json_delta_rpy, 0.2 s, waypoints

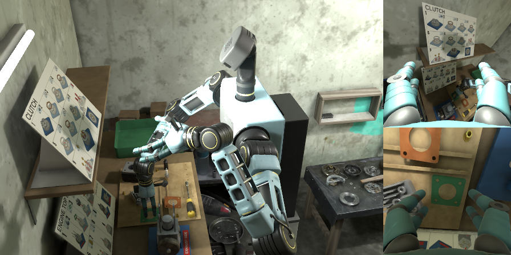R 422 -125 62, 0 0 -100, -6 100 0, 77, tips 19 -47 131, 19 47 131, -19 46 131, -19 -47 131. L 384 204 640, 74 -59 -32, -54 -81 23, 112, tips 19 66 131, 19 -66 131, -19 -66 131, -19 66 131. Base. Camera 399 1167 1305, -11 -83 -55, -99 16 -3

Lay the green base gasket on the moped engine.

{"right": {"position": {"x": -0.3, "y": 0.0, "z": -9.5}, "rotation": {"roll": -0.1, "pitch": 0.1, "yaw": -8.0}, "grip": 0.70, "thumb": {"thumb_x": 0.0, "thumb_y": 0.1, "thumb_z": 0.3}, "index": {"index_x": 0.0, "index_y": 0.5, "index_z": 0.5}, "middle": {"middle_x": 0.0, "middle_y": 0.1, "middle_z": -0.1}, "ring": {"ring_x": 0.0, "ring_y": -0.5, "ring_z": 0.5}}, "left": {"position": {"x": 0.3, "y": 0.2, "z": 0.0}, "rotation": {"roll": 0.1, "pitch": -0.1, "yaw": 0.0}}, "base": {"forward": -0.2, "left": 0.1, "turn_left": 0.0}}
